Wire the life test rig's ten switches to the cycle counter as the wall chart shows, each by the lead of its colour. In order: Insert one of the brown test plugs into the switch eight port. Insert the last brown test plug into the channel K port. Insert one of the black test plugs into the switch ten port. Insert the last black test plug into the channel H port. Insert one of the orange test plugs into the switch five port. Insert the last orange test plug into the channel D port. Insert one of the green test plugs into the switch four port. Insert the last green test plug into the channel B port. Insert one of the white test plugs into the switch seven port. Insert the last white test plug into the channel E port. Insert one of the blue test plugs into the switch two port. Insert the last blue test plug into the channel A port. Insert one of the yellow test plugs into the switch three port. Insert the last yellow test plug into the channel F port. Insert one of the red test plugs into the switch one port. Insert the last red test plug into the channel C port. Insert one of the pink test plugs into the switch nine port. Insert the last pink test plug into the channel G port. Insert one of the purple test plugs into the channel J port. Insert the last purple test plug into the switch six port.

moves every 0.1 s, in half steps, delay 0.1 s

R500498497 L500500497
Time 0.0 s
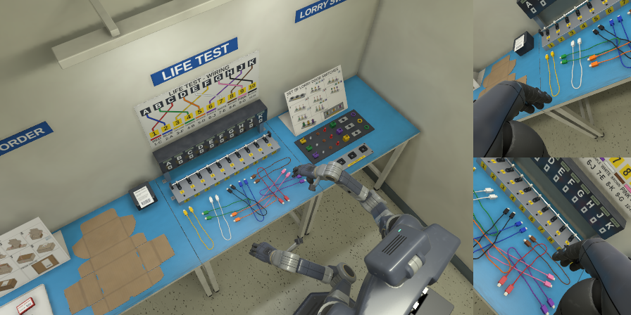C556 R564879464500600500427500569096t515488623i521606624m504606625r487607622l472604602e640879435 L516884377500600500573500431096t515512623i521394624m504394625r487393622l472396602e592881352

B502500499
B508500497
B515500494
B523500490
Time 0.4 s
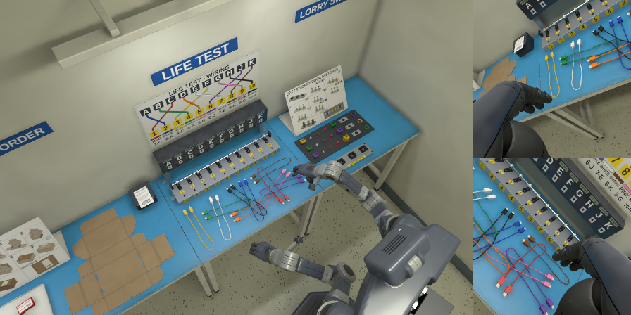C556 R564878465500600500428500569096t515488623i521606624m504606625r487607622l472604602e640879436 L516883379500600500572500431096t515512623i521394624m504394625r487393622l472396602e591881353

B530499487
B536499485
B541499483
B546499480
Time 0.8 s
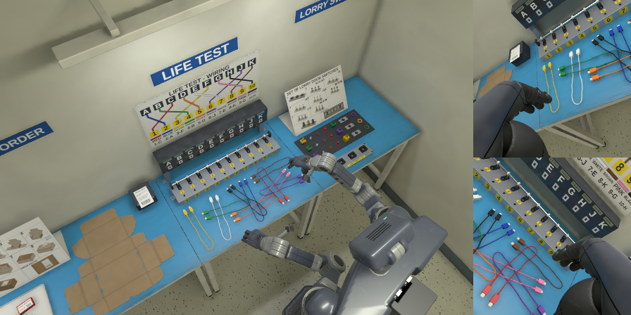C556 R559879478500600500431500572096t515488623i521606624m504606625r487607622l472604602e635879444 L507884394500600500569500428096t515512623i521394624m504394625r487393622l472396602e583881363

L501498496 B549498479
B552498478
B554498477
B555498476
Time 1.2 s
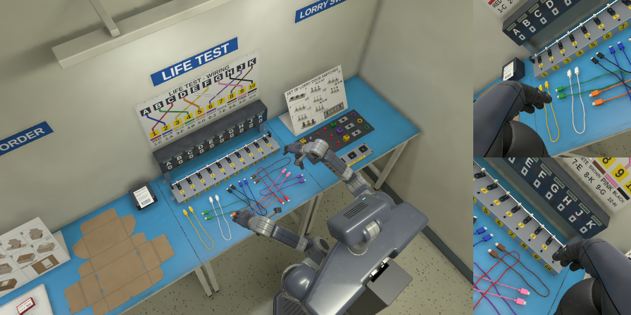C556 R554879498500600500436500577096t515488623i521606624m504606625r487607622l472604602e627879458 L497884417500600500564500423096t515512623i521394624m504394625r487393622l472396602e570881381

B555498477
B554499477
B551499478
B547499480
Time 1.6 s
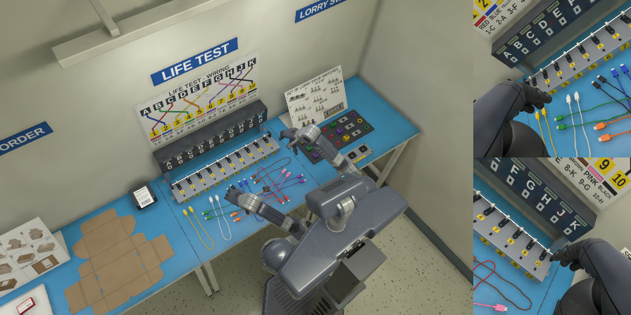C556 R550879523500600499442500582096t515488623i521606624m504606625r487607622l472604602e619879479 L486884447500600500558500418096t515512623i521394624m504394625r487393622l472396602e555881407

B543499482
B538499484
B532499486
B525499489
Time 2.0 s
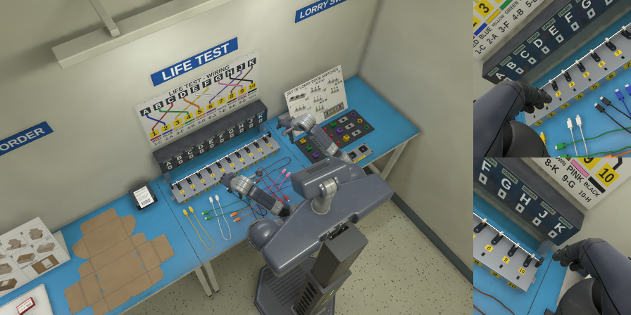C556 R548879538500600499447500585096t515488623i521606624m504606625r487607622l472604602e614879491 L480884466500600500554500416096t515512623i521394624m504394625r487393622l472396602e547881423

B519500492
B511500495
hold
hold
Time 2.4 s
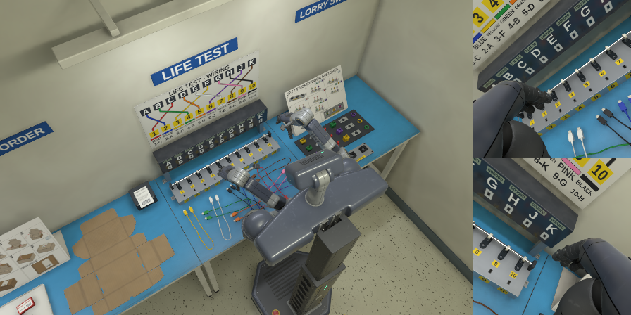C556 R547879543500600499448501585096t515488623i521606624m504606625r487607622l472604602e613879495 L478884472500600500552500415096t515512623i521394624m504394625r487393622l472396602e545881427

hold
hold
hold
hold
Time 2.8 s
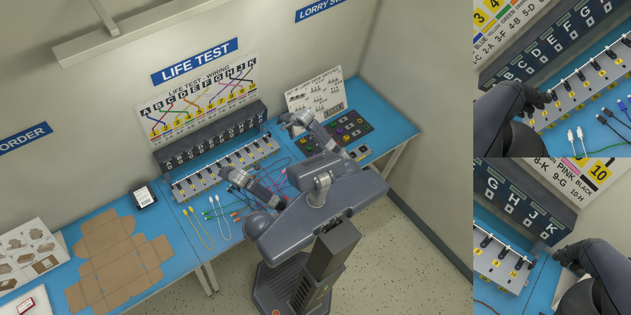C556 R548879542500600500448500585096t515488623i521606624m504606625r487607622l472604602e613879495 L479883471500600500552500415096t515512623i521394624m504394625r487393622l472396602e545881427

hold
hold
hold
R500502497 L500504497
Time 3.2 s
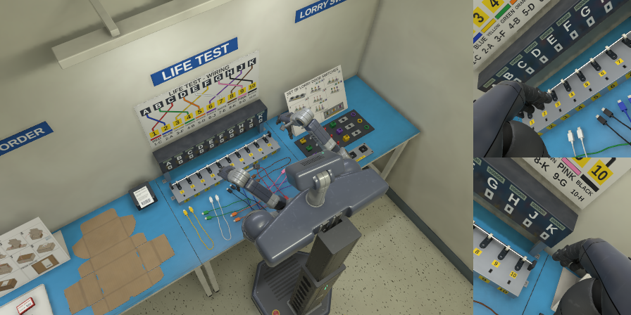C556 R548879543500600500448500585096t515488623i521606624m504606625r487607622l472604602e613879495 L479884471500600500552500415096t515512623i521394624m504394625r487393622l472396602e545881428

R499516499e499516501 L499516499e499516501
R499532499e499532501 L497532497e499532504
R499544496e499544499 L499544496e499544499
R499546496e499546496 L500548497e500546494
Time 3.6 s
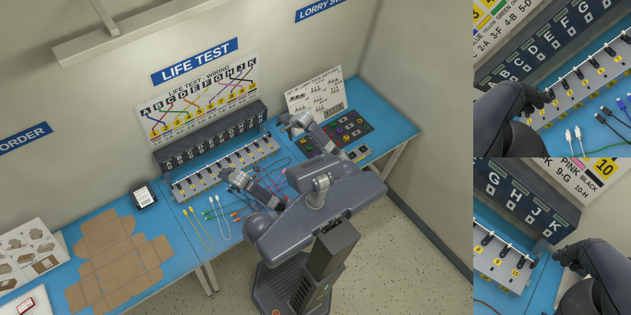C556 R547884543500600499448500585096t515488623i521606624m504606625r487607622l472604602e613883495 L478889471500600500552500415096t515512623i521394624m504394625r487393622l472396602e545885427

R500544497e500544497 L500546497e499544496
R500540497e500540500 L500542497e499542499
R500538497e500538500 L500538497e499538501
R500536497e499536501 L500536497e500536503
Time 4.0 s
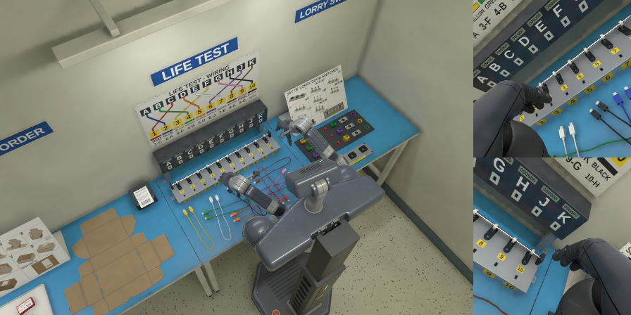C556 R547895543500600500448500585096t515488623i521606624m504606625r487607622l472604602e613893494 L478899471500600500552500415096t515512623i521394624m504394625r487393622l472396602e545895426

R500534497e499536501 L500536497e500536503
R499530496e499534504 L500532497e499534507
R499520496e497526509 L500520497e499524513
hold
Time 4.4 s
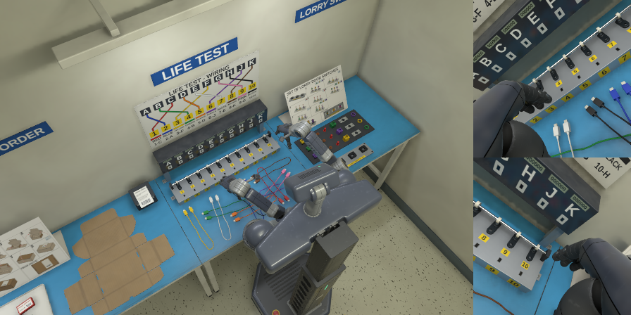C556 R547902543500600499448500585096t515488623i521606624m504606625r487607622l472604602e613901494 L479907471500600500552500415096t515512623i521394624m504394625r487393622l472396602e545903427

hold
hold
hold
hold
